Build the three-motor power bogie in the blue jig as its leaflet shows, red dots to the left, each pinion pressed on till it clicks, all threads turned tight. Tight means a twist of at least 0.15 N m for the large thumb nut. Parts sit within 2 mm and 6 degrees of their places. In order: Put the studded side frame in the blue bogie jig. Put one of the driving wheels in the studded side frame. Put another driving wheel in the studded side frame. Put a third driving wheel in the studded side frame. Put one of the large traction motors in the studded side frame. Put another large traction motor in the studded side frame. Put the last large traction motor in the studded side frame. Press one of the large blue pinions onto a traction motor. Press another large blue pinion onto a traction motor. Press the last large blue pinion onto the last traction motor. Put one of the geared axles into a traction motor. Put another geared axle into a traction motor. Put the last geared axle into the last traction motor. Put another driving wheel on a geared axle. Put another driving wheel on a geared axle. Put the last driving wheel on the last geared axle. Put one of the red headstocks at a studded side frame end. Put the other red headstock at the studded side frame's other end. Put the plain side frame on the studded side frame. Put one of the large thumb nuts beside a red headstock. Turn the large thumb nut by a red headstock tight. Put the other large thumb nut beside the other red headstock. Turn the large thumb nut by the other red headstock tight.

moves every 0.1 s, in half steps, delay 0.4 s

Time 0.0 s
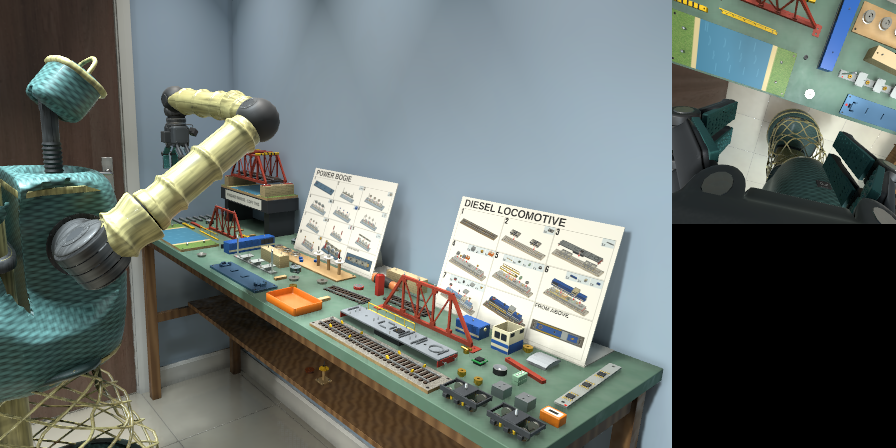C512 R370557703500600500563500422112e450510613

hold
R500498500
R500490500e500490500
R500480500e500480500
R498472499e500470500
R498464499e500464500
R500456500e500458500
R499448502e498454499
R499448502e497454501
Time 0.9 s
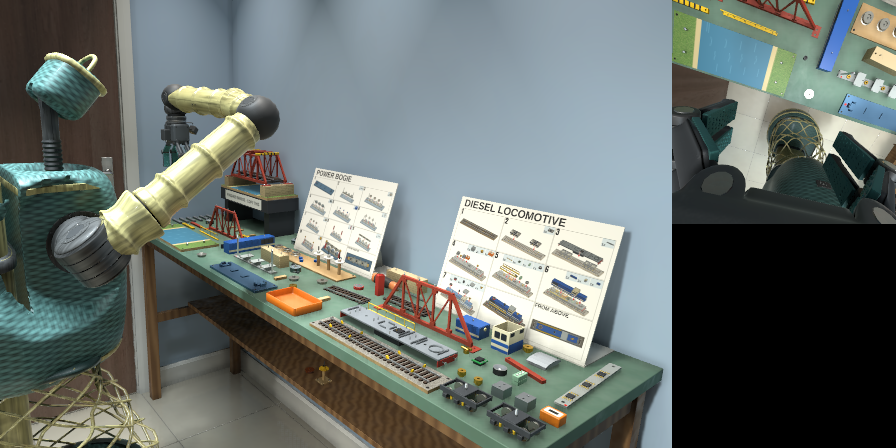C512 R370553703500600500563500422112e450506613

R498454499e500456500
R498456499e500456500
R500456500e500456500
R500458500e500456500
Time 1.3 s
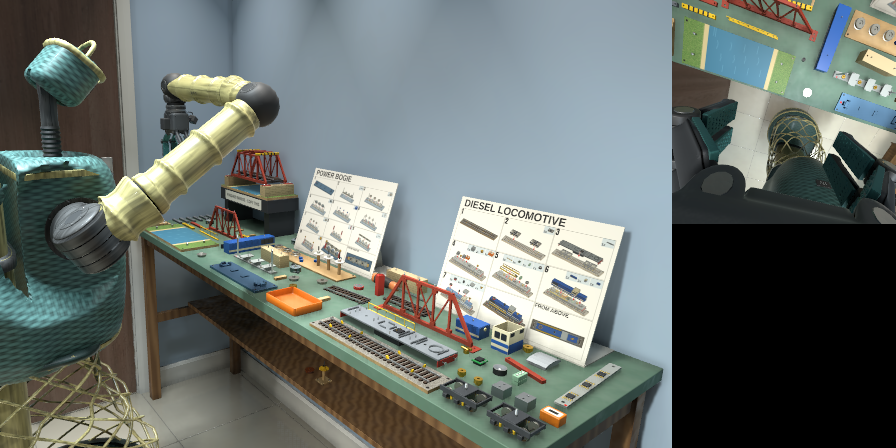C512 R370544704500600500563500422112e450497613

R500458500e500458500
R500460500e500460500
R500458500e500460500
R498460499e500460500
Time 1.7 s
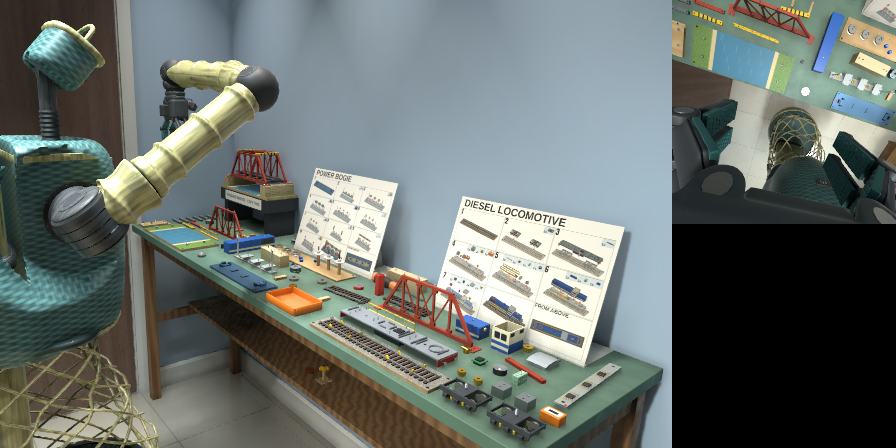C512 R370534703500600500563500422112e450487613

R498462499e500460500
R500460500e500460500
R500458500e500458500
R500458500e500458500
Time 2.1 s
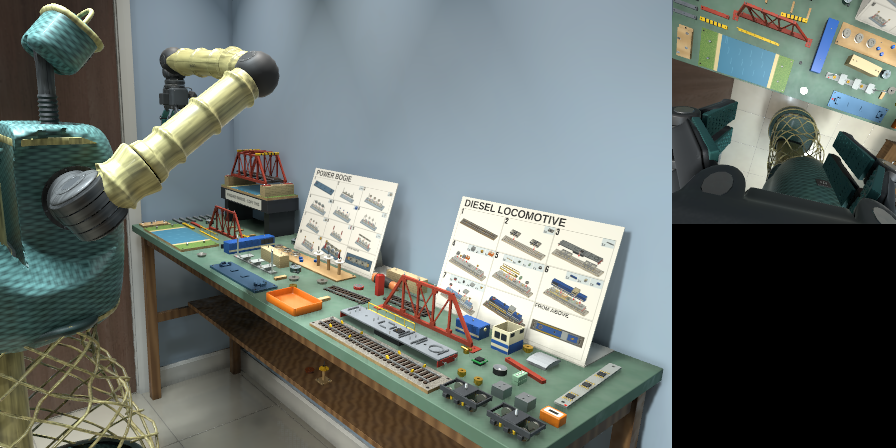C512 R370525703500600500563500422112e450478613

R500458500e500458500
R500460500e500458500
R500458500e500458500
R498458499e500460500
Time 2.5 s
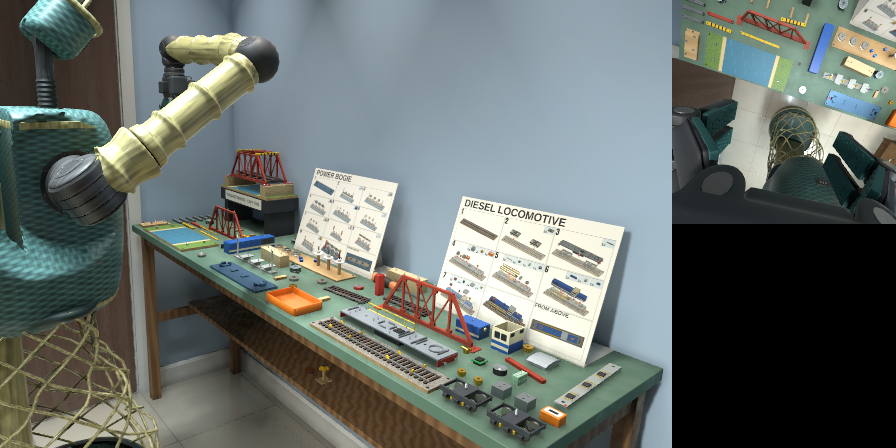C512 R370515703500600500563500422112e450469613

R498460499e500460500
R500460500e500460500
R500460500e500460500
R500464500e502462501
